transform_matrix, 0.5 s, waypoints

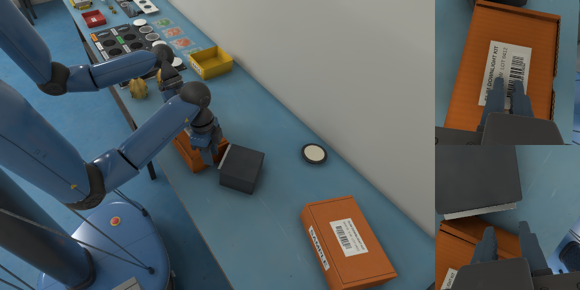R 457 -162 904, 10 -12 -99, -77 -63 0, 30. L 470 6 894, 6 -62 -78, -100 -5 -3, 12. Base. Camera 218 -615 1578, 32 55 -77, 87 -50 0
right matrix: 0.626 -0.773 0.103 0.457 -0.763 -0.635 -0.121 -0.162 0.159 -0.002 -0.987 0.904; gripper: 0.030
left matrix: 0.019 -0.998 0.057 0.470 -0.782 -0.050 -0.621 0.006 0.623 -0.033 -0.782 0.894; gripper: 0.012
base: 0.000 0.000 0.000

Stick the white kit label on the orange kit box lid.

right matrix: 0.628 -0.772 0.100 0.465 -0.763 -0.635 -0.121 -0.172 0.156 0.000 -0.988 0.832
left matrix: 0.051 -0.998 0.031 0.471 -0.996 -0.053 -0.074 -0.015 0.076 -0.027 -0.997 0.896
